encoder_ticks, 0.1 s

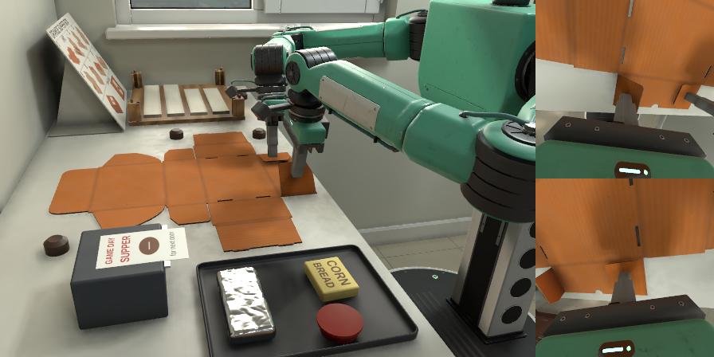R joints 79 37 -81 108 -93 80 -109, 544 -77 19, 1 27 -96, -1 -96 -27, 0. L joints 82 38 -79 110 -92 88 -108, 539 100 52, 2 -18 -98, 1 -98 18, 0. Torso joints 511. Base. Camera 795 873 421, -22 -87 -43, -97 23 2
2947,2467,1128,3278,989,2958,803,0,2984,2475,1145,3295,1005,3044,816,0,511,0,0,2048

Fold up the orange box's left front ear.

2939,2465,1120,3276,979,2953,803,0,2940,2466,1152,3280,1000,2986,805,0,510,0,0,2048
